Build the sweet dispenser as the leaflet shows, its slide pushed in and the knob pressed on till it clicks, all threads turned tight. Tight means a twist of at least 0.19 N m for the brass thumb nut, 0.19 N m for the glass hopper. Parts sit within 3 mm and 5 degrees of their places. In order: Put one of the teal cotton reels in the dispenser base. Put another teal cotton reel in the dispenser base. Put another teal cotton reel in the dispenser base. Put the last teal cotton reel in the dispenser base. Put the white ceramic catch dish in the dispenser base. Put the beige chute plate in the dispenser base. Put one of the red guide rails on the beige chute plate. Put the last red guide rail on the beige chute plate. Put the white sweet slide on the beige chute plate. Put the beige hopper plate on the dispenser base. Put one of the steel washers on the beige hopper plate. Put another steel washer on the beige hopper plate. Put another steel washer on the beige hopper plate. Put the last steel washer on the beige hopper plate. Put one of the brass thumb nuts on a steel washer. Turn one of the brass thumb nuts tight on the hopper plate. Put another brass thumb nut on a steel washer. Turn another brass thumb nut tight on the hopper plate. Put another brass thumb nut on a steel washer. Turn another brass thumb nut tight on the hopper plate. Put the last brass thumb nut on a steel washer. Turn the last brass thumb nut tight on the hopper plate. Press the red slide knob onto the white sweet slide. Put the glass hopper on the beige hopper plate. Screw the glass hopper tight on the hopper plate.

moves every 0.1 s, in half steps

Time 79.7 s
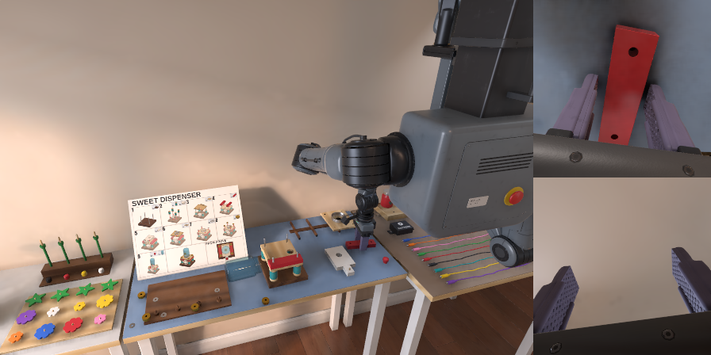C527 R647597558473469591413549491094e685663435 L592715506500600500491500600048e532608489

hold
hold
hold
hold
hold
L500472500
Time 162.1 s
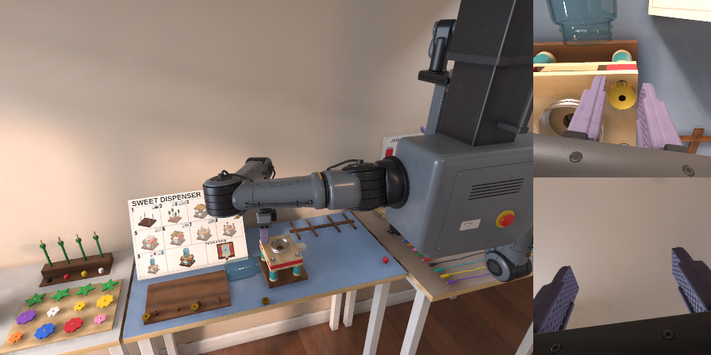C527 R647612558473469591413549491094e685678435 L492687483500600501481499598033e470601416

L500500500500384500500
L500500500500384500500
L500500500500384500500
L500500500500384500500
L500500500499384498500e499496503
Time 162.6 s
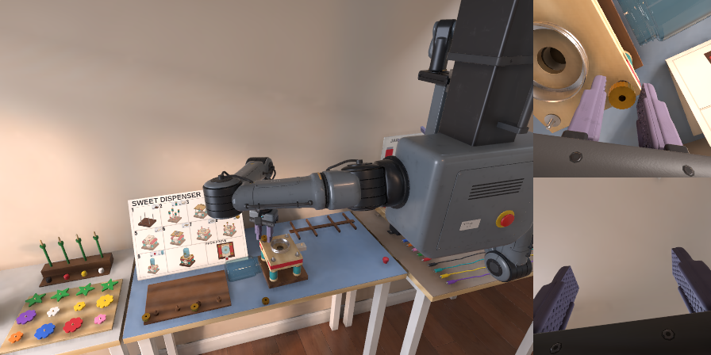C527 R647612558473469591413549491094e685678435 L492687483499600501404499527033e470602416

L500500500499384498500
L498500501500384500500
L500500500500384500500
L500500500500392500467
L500500500500432500500
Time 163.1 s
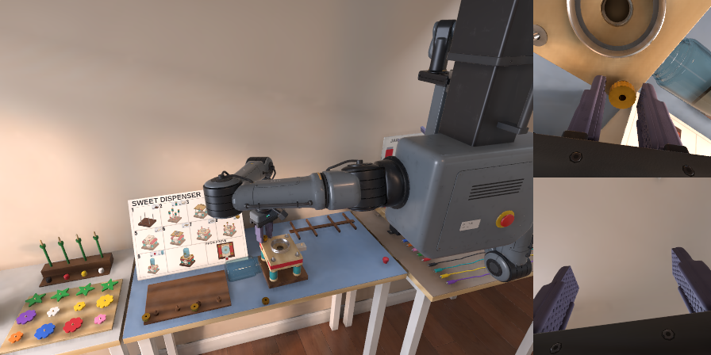C527 R647612558473469591413549491094e685679435 L492687483500600500431500428033e470602417

L500500500
hold
L500500500500500500500
hold
hold
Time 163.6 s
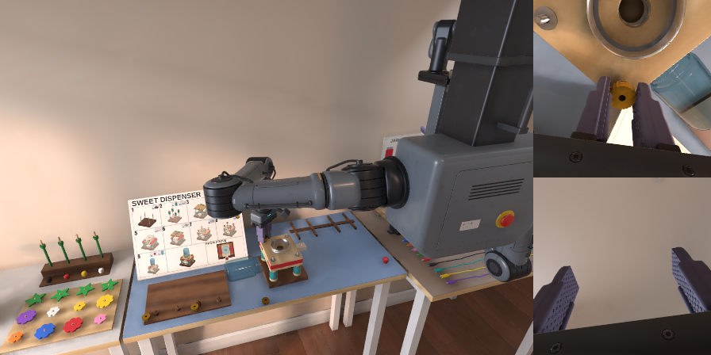C527 R647612558473469591413549491094e685679435 L492687483500600500439500421024e470602417

hold
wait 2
L500500500500550500500
L500500500500598500500
L500500500500614500500
L500500500500616500500
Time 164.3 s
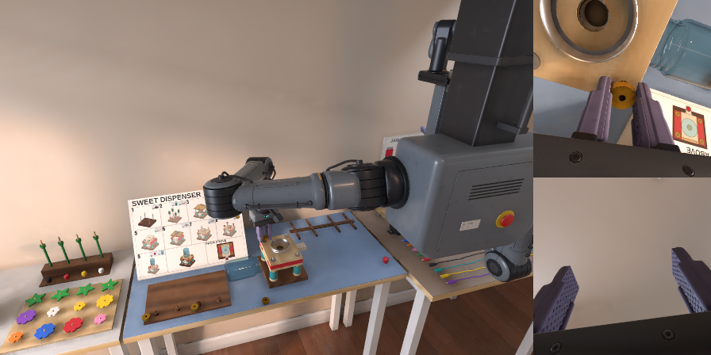C527 R647612558473469591413549491094e685679435 L492687483500600500405500468024e470602417

L500500500500616500500e499494498
L500500500500616500500
L500500500500616500500
L500500500500616500500
L500500500500616500500
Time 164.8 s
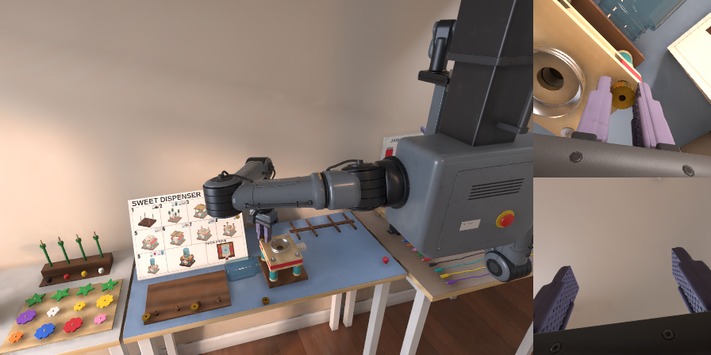C527 R647612558473469591413549491094e685678435 L492687483500600500429500570024e470601416

L500500500500616500500
L500500500500616500500
L500500500500616500500e499492503
L500500500500616500500
L500500500500616500500
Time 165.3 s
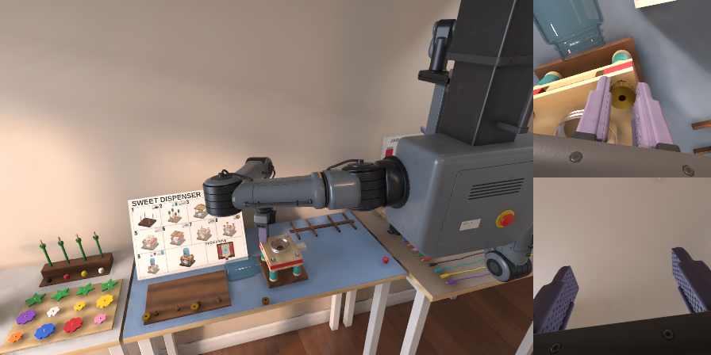C527 R647612558473469591413549491094e685678435 L492687483501600500531500595024e470600417

L500500500500616500500
L500500500500616500500
L500500500500616500500
L500500500500616500500
L500500500500618500500
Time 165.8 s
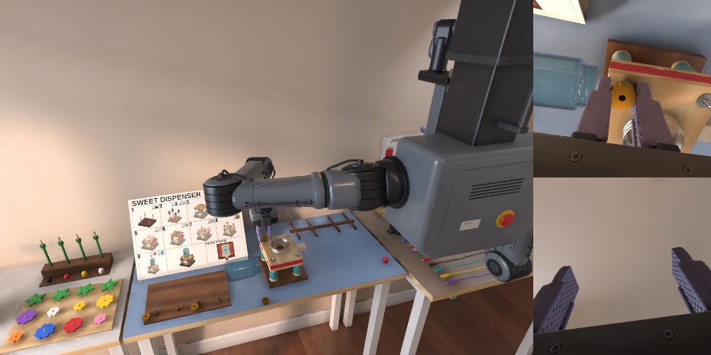C527 R647612558473469591413549491094e685678435 L492687483500600500599500516024e470601417

L500500500500618500500
L500500500500616500500
L500500500500616500500e499492503
L500500500500616500500
L500500500500616500500
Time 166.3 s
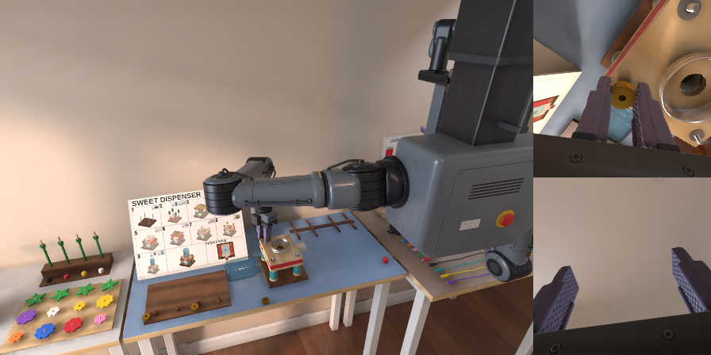C527 R647612558473469591413549491094e685678435 L492687483500600499558500419024e470600417

L500500500500616500500
L500500500500608500510
L500500500500568500509
hold
hold
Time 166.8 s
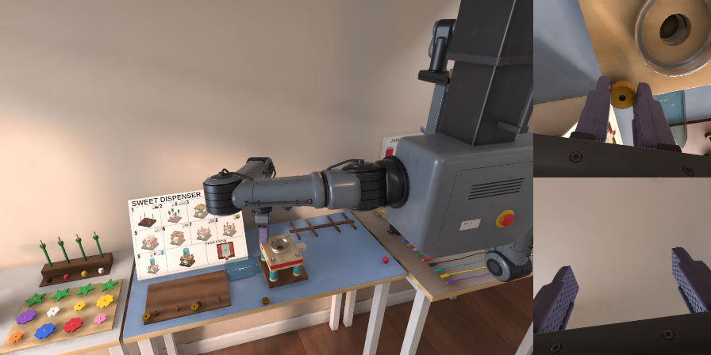C527 R647612558473469591413549491094e685678435 L492687483500600500488500401033e470600417

hold
hold
L500500500500492500500
L500500500500452500500
L500500500500408500500
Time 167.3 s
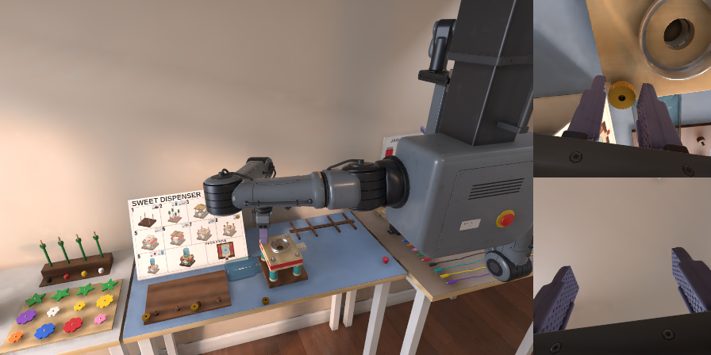C527 R647612558473469591413549491094e685678435 L492687483500600500503500400033e470600417

L500502500500388500500
L500502500500384500500
L500500500500384500500
L500500500500384500500e499494503
L500500500500384500500
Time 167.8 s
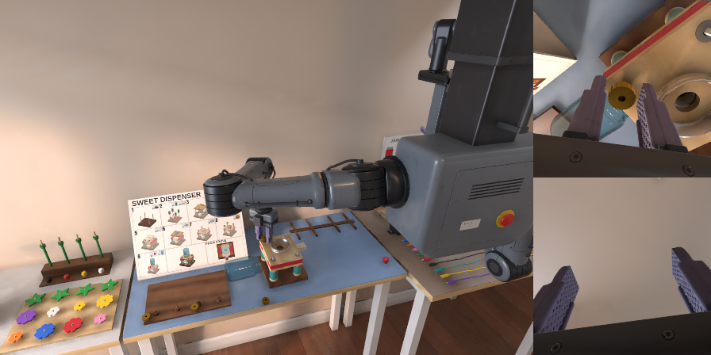C527 R647612558473470591413549491094e685678435 L492688483500600499590500456033e470601417

L500498500500384500500
L502500499500384500500
L500500500500384500500
L500500500500384500500
L500500500500384500500
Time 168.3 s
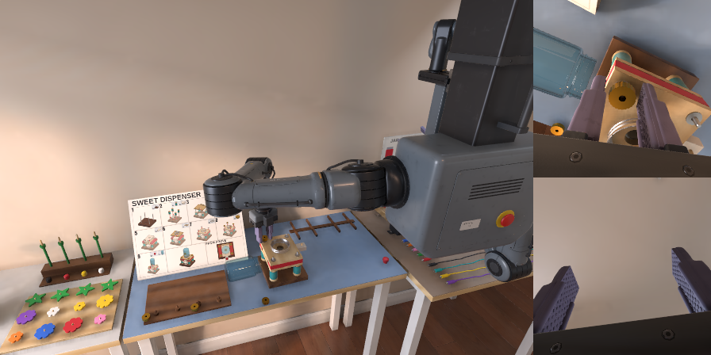C527 R647612558473469591413549491094e685678435 L492687483501600500579500561033e470601417

L500500500500384500500
L500500500500384500500
L500500500500384500500
L500500500500384500500
L500500500500384500500e499494503
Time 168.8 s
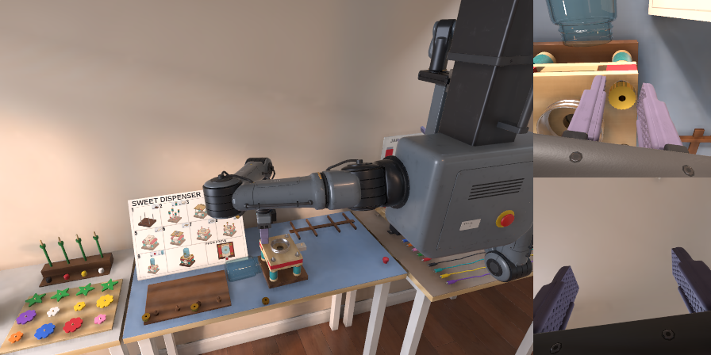C527 R647612558473469591413549491094e685678435 L492687483500600501481499598033e470602416

L500500500500384500500
L499498503500384500500
L500500500500384500500
L500500500500384500500
L500500500500384500500
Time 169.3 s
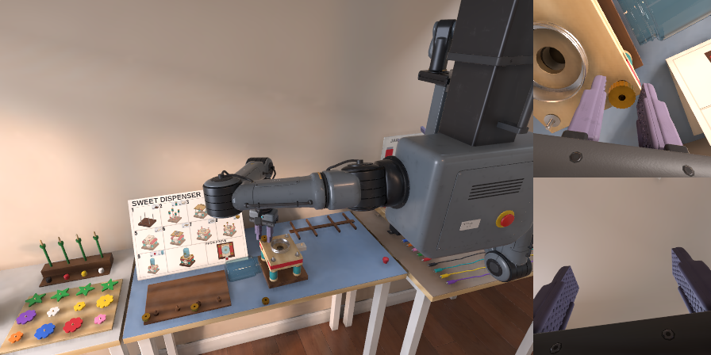C527 R647612558473469591413549491094e685678435 L492687483499600501404499528033e470601416

L500502500499384498500
L500500500499384498500
L500500500500384500500
L500500500500392500467
L499500498500432500500
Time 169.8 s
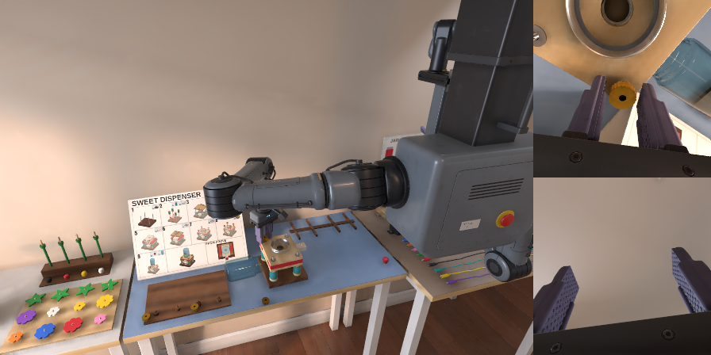C527 R647612558473469591413549491094e685678435 L492687483500600500430500428033e470602417

L500500500500476500500
hold
hold
hold
hold
hold
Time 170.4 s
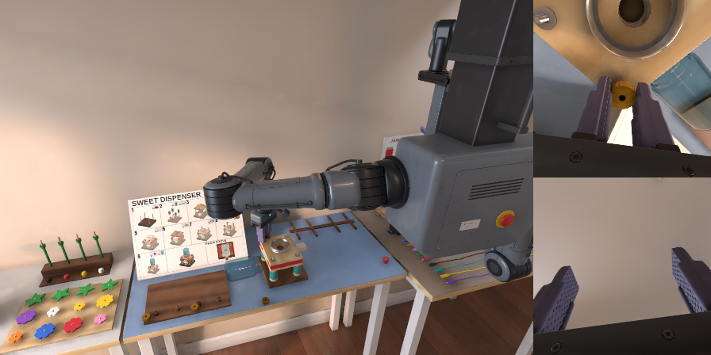C527 R647612558473469591413549491094e685678435 L492687483500600500438500421024e470602417

L500500500500548500500e499494498
L500500500500598500500
L500500500500616500500
L500500500500616500500
L500500500500616500500
